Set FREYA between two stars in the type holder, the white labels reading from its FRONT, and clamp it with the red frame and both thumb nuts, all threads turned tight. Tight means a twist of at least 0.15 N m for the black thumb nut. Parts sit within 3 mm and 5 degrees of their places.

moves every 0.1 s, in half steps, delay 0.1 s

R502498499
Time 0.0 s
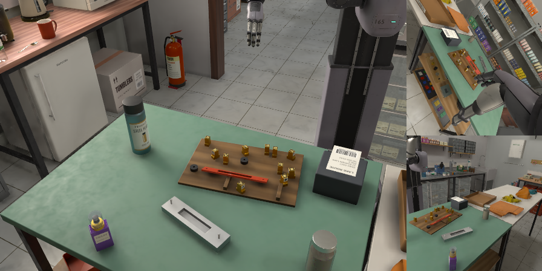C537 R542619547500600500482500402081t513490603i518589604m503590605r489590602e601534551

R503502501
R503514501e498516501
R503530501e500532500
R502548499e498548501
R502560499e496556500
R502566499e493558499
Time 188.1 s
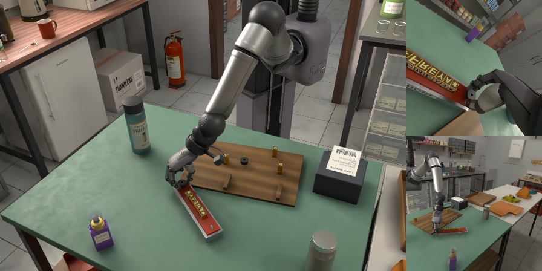C537 R478677433500600500402500480016t508523604i520550605m506554605r491534549e538578474

Rt510517494i499493497r500501498
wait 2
R501498502500514500500t511517494r500501500
R503498501500528500500
R503498501500538500500
R503498501500538500500
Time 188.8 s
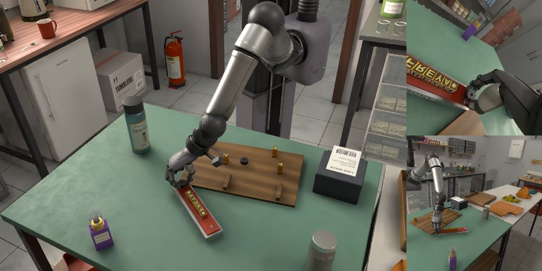C537 R478677433500600500401500489016t510523603i521549605m506554605r491536547e537578473

R503498501500528500500
Rt511518495m498487494
hold
hold
Rt512518494
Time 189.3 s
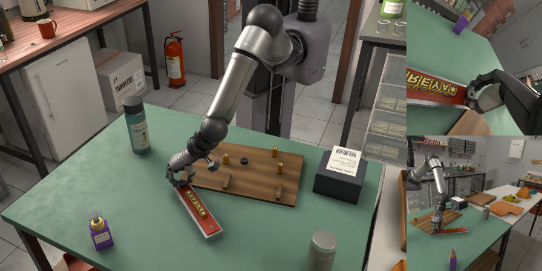C537 R478677433500600500400500503016t510524604i521550605m504553605r491536547e536579473

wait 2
R502498499500502500500t507509498i499496499m500494498
R502498499500504500500t499500500i500499500m500499500
Rt500498500i500502500m500501500
R501498502500504500500t501497500i500503500m500502500
R501498502500504500500t502497500i500504500m500503500
Rt502495500i500509500m500506499r500499502
Rt502497500i499508500r500499504
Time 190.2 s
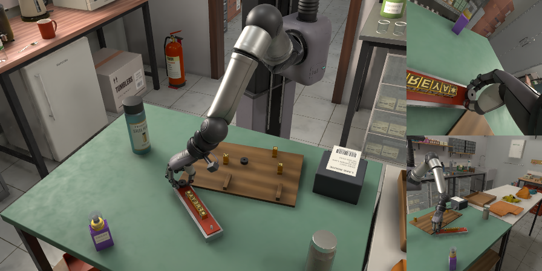C537 R478677433500600500400500505022t510520604i521553605m504557606r491536547e536579473

Rm501503500r500499504
Ri499503500r500499505
Rr500499504
Rt501500501r500499503
hold
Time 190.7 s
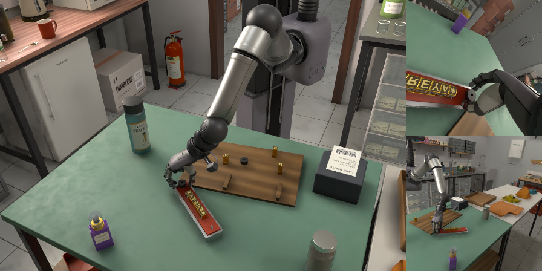C537 R478677433501600500400501506031t512517604i520561605m505561605r491534553e536580473

Rr500500501
hold
R501498502
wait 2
R500498504
R501498506500498500500
R501498506500496500500
R502498503500494500500
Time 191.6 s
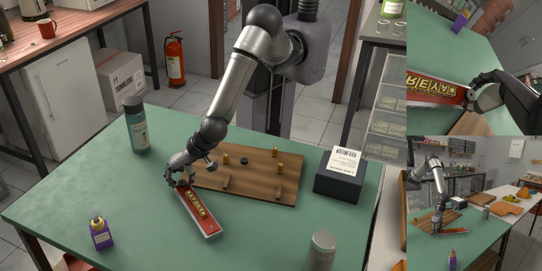C537 R477677434501600500400501506031t512517605i520561605m505561605r491534555e536579473

R501498502500488500500
R500498500500480500500
R503498501500470500500
R503498501500466500500
R503498501500474500500
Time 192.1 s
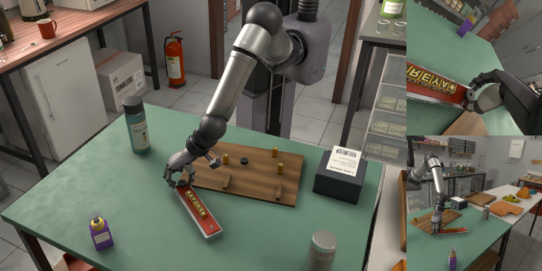C537 R477677434501600500400501492031t512517605i520561605m505561605r491534555e536578474

hold
R501500502
hold
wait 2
Rt500505500i500497501m500495500
R501498502498502501500t500506500i500496501
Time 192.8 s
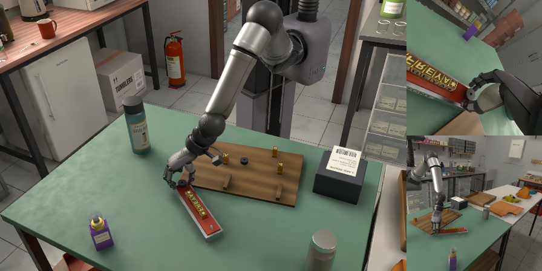C537 R477677434501600500401501484031t512517605i520561605m505561605r491534555e536578474

Rt500506500i500495500m500494500
R503498501498504501500t500501500i500493500m500494500
Ri500493500m500494500
R500498500500504500500i500494500m500494500
R502498499500510500500t501505499i500498499m500498499
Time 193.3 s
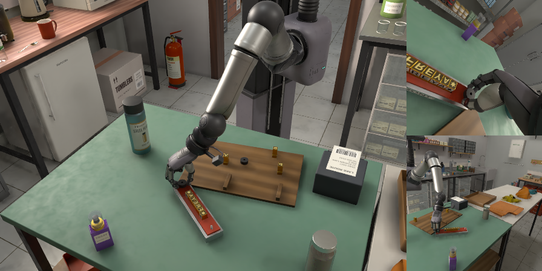C537 R477677434500600499401500486020t512521605i520554606m505554606r491534555e537578474

R503498501500520500500t501514496i499496498m500495497r500500499
R503498501500536500500t502521494i498493497m500492496r500500497
R502498499500548500500t503522493i498491497m500491496e495516487
R500498500500556500500i498490496m499490495
R500498500500558500500i499490497r500500498
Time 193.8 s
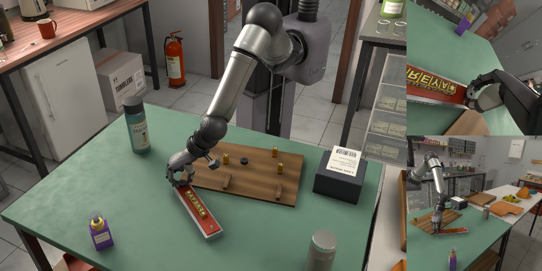C537 R477677434500600500400500503017t510523604i520552605m506553605r491534553e536579473

R500498500500560500500t507521493i499491497r500500498
R501496502500558500500r500500498
R501498502500552500500t511521494r500501498
R501498502500544500500
R501496502500528500500t514521494m500489496r500501498
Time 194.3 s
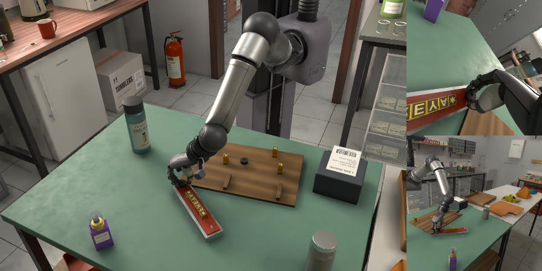C537 R477677433500600499410500543015t505524604i521550605m505553605r491534550e534584470

Rt516521493m500489495r500501498
hold
Rt517521493m499488495
hold
hold
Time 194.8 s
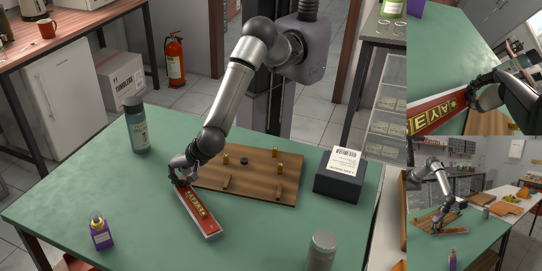C537 R477677433500600500415500553015t505525604i521550605m506553605r491536547e533586469

R500498500500502500500t509511498i499496499m499493498
R500498500500504500500t499500500i500499500m500499500
Rt500499500i500502500m500501500
R501498502500504500500t501498500i500503500m500503500
R503498501500504500500t502497500i500505500m500504500
R503498501500504500500t505493500i500508500m500507499r500499502
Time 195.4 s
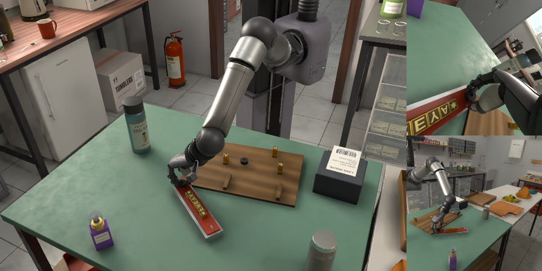C537 R477677433500600500416500555018t502522604i521551605m506555606r491536547e532586469

Rt508493500i500508500m499505499r500499504
R501498502t507496501i499506501r500499504
Rt505500500m499501500r500499505
Rt502501500i499501500r500499504
Rt501501500
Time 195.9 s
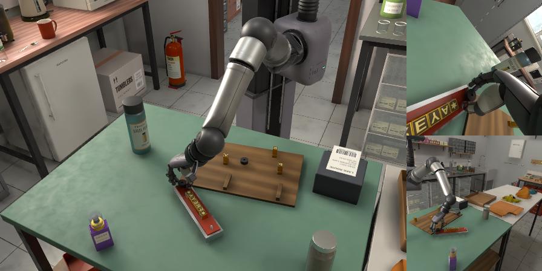C537 R477677433500600500417500556033t511516604i520561606m505561605r491534552e532586469

Rr500500502
hold
R504498502500498500500
R505498504500496500500
R502498503500494500500t501500500
R502498503500490500500e508498498
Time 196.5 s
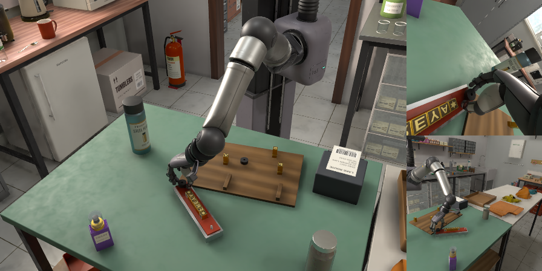C537 R477677434500600500417500555032t512517604i520561605m505561605r491534556e533586469

R501498502500484500500
R501498502500476500500
R503498501500468500500
R501498502500470500500
R501500502500480500500
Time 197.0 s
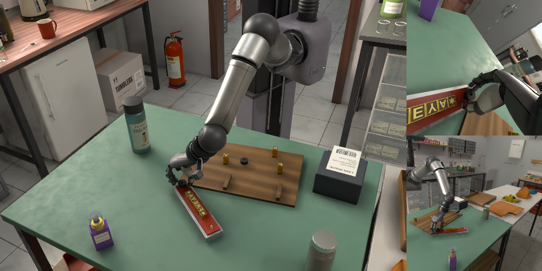C537 R477677434500600500409500542032t513517604i520561605m505561605r491534556e534584470

hold
hold
hold
R503496501
hold
hold
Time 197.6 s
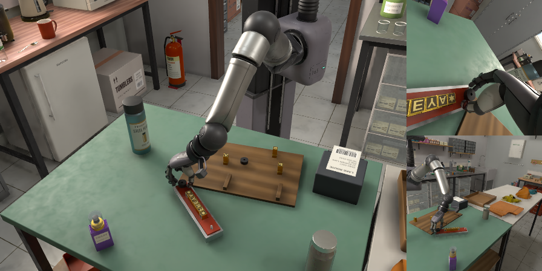C537 R477677434500600500407500536032t513517604i520561605m505561605r491534556e534583471

hold
R502498503t500504500i500497500m500496500
R502498503500502500500i500496500
Rt500504500i500496500m500495500
R502498503500504500500t500504500i500496500m500495500
R501500502t500504500i500496500m500495500
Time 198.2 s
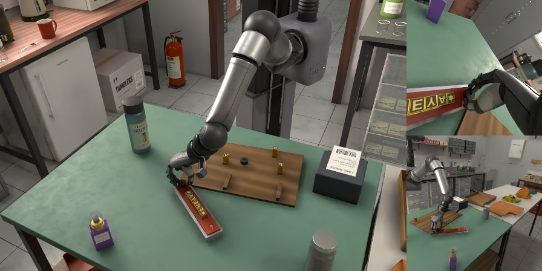C537 R478677434500600500407500537024t513520604i520557605m505557605r491534556e535583471

R501500502500504500500t500499500i500496500m500495500
R501500502500510500500i500496500m500495500
R501498502500520500500t500501500i500499500m500499500
R503498501500536500500t501511498i499498499m500497498r500500499
R502500499500548500500t502521494i499494497m500493496r500500497
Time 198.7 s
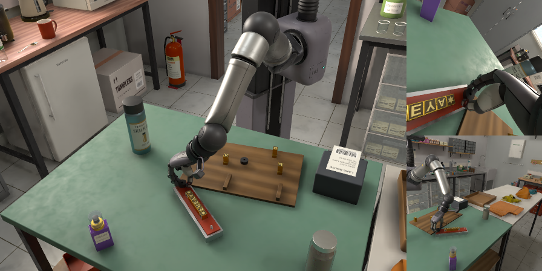C537 R477677434500600500410500544021t513520605i520553605m505553606r491534556e534583470

R502500499500556500500t503526491i499490496m499489494e472532491
R501498502500558500500t503516495i499493498m499491496e460534495
R499498503500560500500i499494499r500500498e455536498
R499498503500558500500r500500498
R499498503500552500500t507518495i498493498m500490496r500500498e464538498
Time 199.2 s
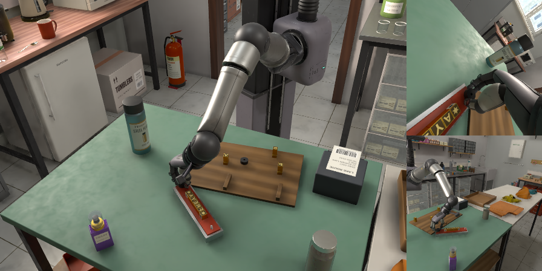C537 R477677434501600500435501576016t508524604i520552605m505553605r491534552e528589469

R502498503501544502500t510520493i498492497m500489495r500500498e466534501
R501498502500528500500t511522492i498491497m499488495r500501498
Rt512522492r500501498
Rt513522492r500501498
Rt514522492r500501498
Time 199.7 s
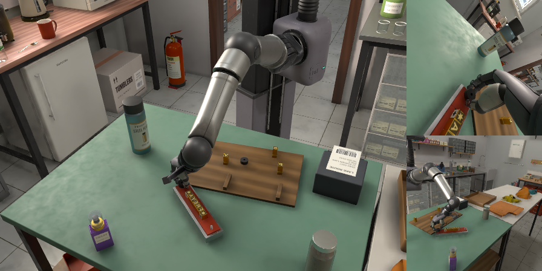C537 R477677434500600500454500589015t506525603i520551605m504552605r491535549e522595469

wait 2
R501498502500502500500t508511497i499495498m500494497
Rt499500500i500499500m500499500r500500501
R501498502500504500500t500499500i500502500m500502500
R501498502500504500500t501498500i500503500m500503500
R501498502500504500500t502497500i500504500m500504500
R501498502t504494500i500507500m500506500r500499502
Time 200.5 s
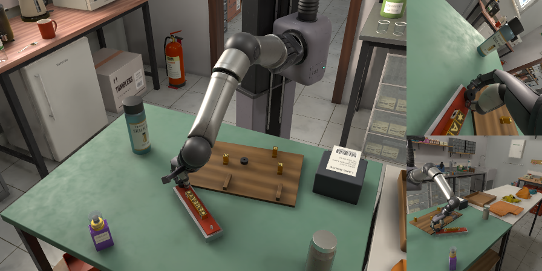C537 R477677434500600500456500590019t505522603i521553605m504554605r491536548e522595469

R501498502500502500500t505495500i500507500m500506500r500499504
Rt505497501i499505500m501504500r500498505
Rr500499504
Rt502500501r500500503
Rr500500502
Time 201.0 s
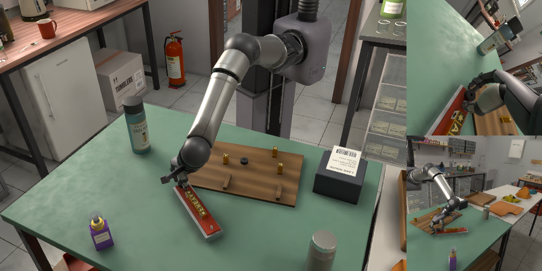C537 R477677434500600500457500590032t511517604i520561605m505561605r491534553e522596469

Rt501501500
hold
R504498502498498501500
R505498504498496501500
hold
R504498502500484500500
R502498499500466500500
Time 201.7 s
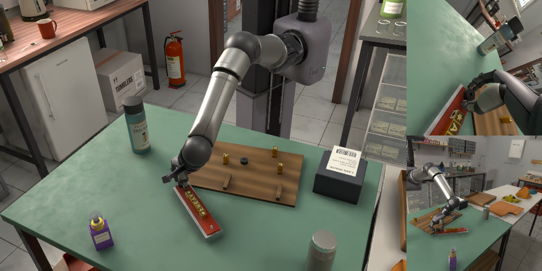C537 R478677434500600499455500590031t512517604i520561605m505561605r491534555e522594469

R502498499500448500500
R503498501500436500500
R501498502500442500500
R501498502500462500500
R501498502
